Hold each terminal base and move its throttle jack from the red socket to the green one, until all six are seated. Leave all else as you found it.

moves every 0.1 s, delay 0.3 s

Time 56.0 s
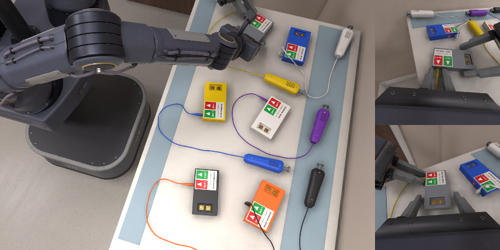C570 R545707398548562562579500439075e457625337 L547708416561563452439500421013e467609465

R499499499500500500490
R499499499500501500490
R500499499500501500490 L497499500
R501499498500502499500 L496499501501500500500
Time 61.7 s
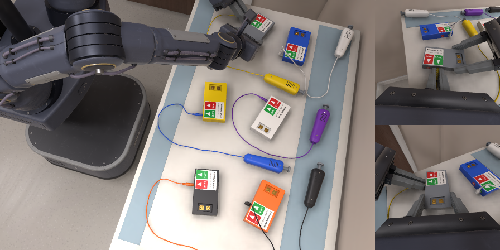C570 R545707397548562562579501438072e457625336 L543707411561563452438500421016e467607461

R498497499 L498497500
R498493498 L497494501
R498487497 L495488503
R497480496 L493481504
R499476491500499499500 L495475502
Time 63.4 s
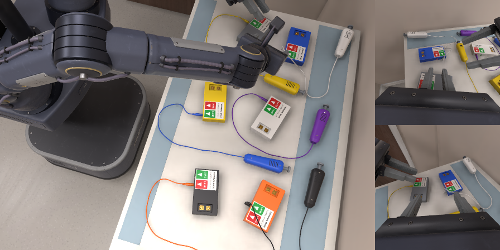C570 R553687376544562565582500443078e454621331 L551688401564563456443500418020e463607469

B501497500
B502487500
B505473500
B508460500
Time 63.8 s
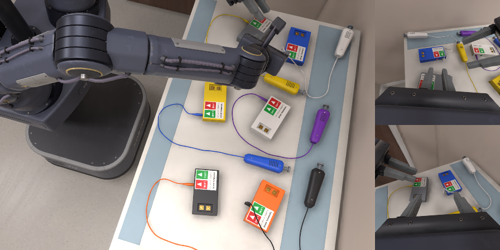C570 R553687376544562565582500443078e454621331 L551688400564563456443500418020e463607469

B510450500
B511444500
B511440501
B511443501
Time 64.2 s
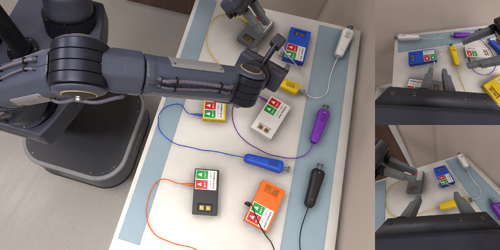C570 R552687362545562565582500443078e453621320 L549687387564563456443500418020e462607458

B510446500
B509456500
B507465500
B504480500
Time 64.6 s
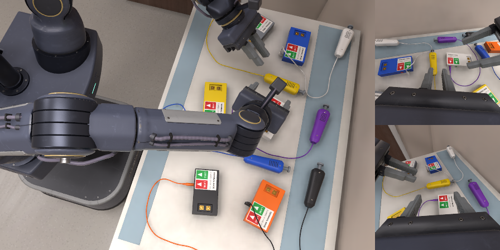C570 R549687337544562565583500444078e450621296 L547687362564563456443500418020e460607433

hold
hold
hold
hold
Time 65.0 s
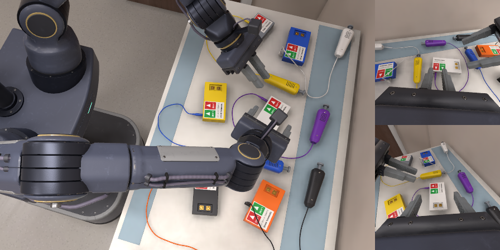C570 R548687325544562565583500444078e449621280 L546687349564563456443500418020e458607418

hold
hold
hold
R499506500 L500506499
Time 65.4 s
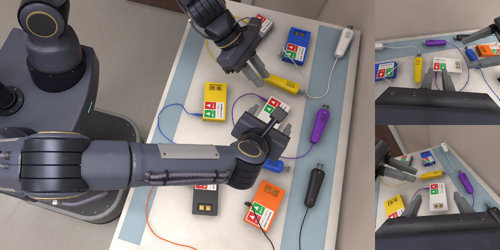C570 R548687325544562565583500444078e449621280 L546687350564563456443500418020e458607418

R499513501 L501514499e509504493
R500522502 L501523498e517518507
R500527503 L502527498e523531520
R500528504 L504527498e524535520
R500525503 L506524496e521532515
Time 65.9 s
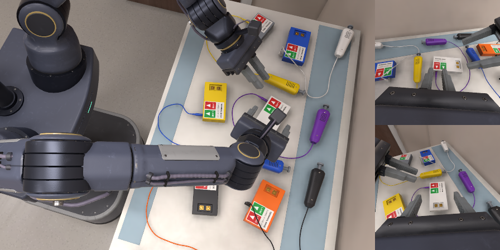C570 R548690325544562565583500443078e450623280 L546690350564563456443500418020e460607416

R500520502 L506519495
R500515502 L505514495
R500509502 L504510497
R500506501 L502506497
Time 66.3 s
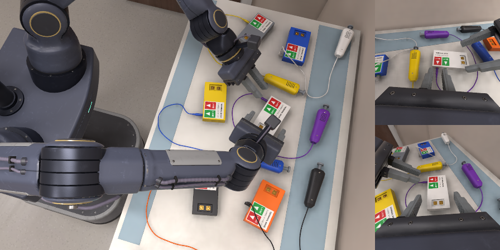C570 R549701327544562565583500444078e453628280 L548702349564563456443500418020e469621424

R500502500 L501502498
hold
hold
R499500500500500500460 L499499500500499500480
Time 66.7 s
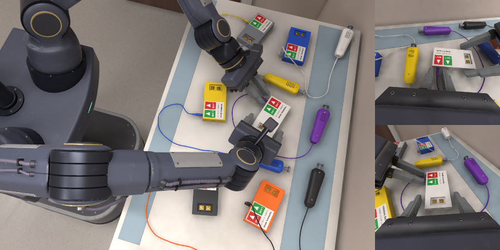C570 R549707328544562565583500444078e455632280 L551707347564563456443500418020e473627425

R499500500500500500460
R499499500500500500460 L499499499500500500500
R499499500500500500460
R499499499500500500460
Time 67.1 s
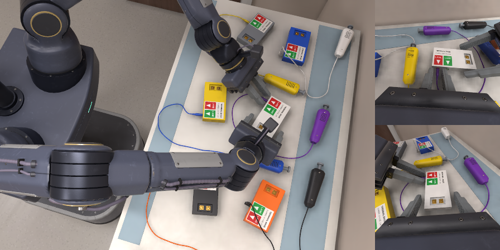C570 R549707328544562565583500444078e455632280 L551707347564563456444500417020e473627425

R498499500500500500490
R498499500500500500490
R499499499500501500490 L498499500
R501499498500502499500 L497499501500499500500
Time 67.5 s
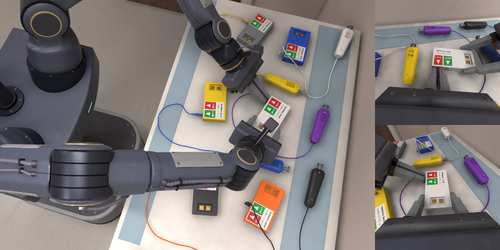C570 R549707328544562565583500444060e455632280 L551707347564563456444500417006e473627424

R502499498499502499500 L496499502
R503499497499503499500 L494500502
R503499496 L493500503
L492499503
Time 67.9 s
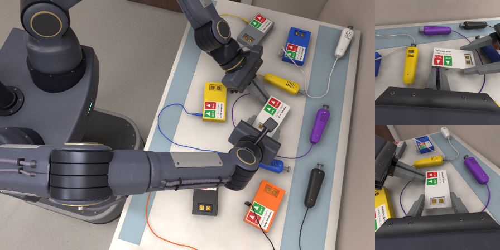C570 R549707328545562565582500443060e455632280 L551707347565563457444500417006e473627425

R502499496 L492499504
R497499501500500500500 L493499503
R496499502500498501500 L495500500
R497499501500498501500 L495500497
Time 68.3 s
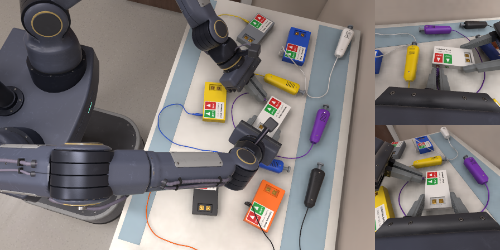C570 R550707327546562563581499441060e455631280 L549707348564563457444500417006e472627427

L492499492
L490499486
L492499487
L496499493
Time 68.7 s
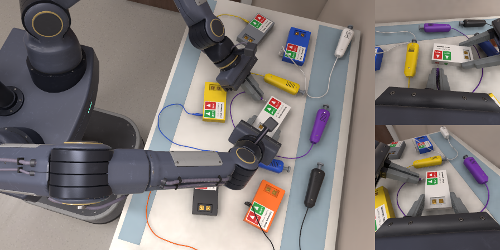C570 R549707328545562564582500443060e455632280 L547708348564563457444500417006e472627427

L499499497
L500499499
hold
hold
